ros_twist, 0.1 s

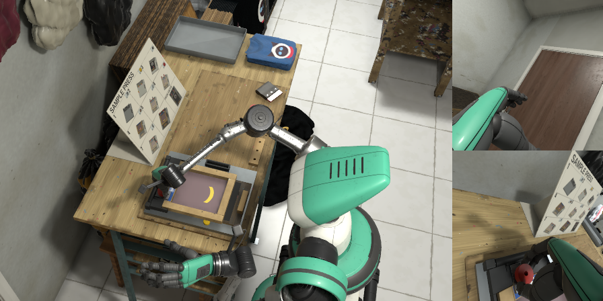R 608 -91 86, -5 1 -100, 68 -73 -4, 26, tips 15 25 124, 23 66 125, 6 66 125, -10 43 56, -22 42 51. L 450 325 457, 99 -12 -9, -15 -89 -44, 96, tips 15 12 123, 21 -106 124, 4 -106 125, -13 -107 122, -28 -104 102. Base. Camera 166 878 1640, 14 -61 -78, -96 -26 4

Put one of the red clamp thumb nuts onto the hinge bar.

right_twist: {linear: {x: 0.000, y: 0.000, z: 0.000}, angular: {x: -0.12, y: 0.04, z: -1.67}}
right_gripper: {position: 0.011}
right_thumb: {thumb_x: 0.000, thumb_y: 0.000, thumb_z: 0.000}
right_index: {index_x: 0.000, index_y: 0.000, index_z: 0.000}
right_middle: {middle_x: 0.000, middle_y: 0.000, middle_z: 0.000}
right_ring: {ring_x: 0.000, ring_y: 0.000, ring_z: 0.000}
right_little: {little_x: 0.000, little_y: 0.000, little_z: 0.000}
left_twist: {linear: {x: 0.000, y: 0.000, z: 0.000}, angular: {x: 0.00, y: 0.00, z: 0.00}}
left_gripper: {position: 0.096}
left_thumb: {thumb_x: 0.000, thumb_y: 0.000, thumb_z: 0.000}
left_index: {index_x: 0.000, index_y: 0.000, index_z: 0.000}
left_middle: {middle_x: 0.000, middle_y: 0.000, middle_z: 0.000}
left_ring: {ring_x: 0.000, ring_y: 0.000, ring_z: 0.000}
left_little: {little_x: 0.000, little_y: 0.000, little_z: 0.000}
cmd_vel: {linear: {x: 0.000, y: 0.000}, angular: {z: 0.00}}
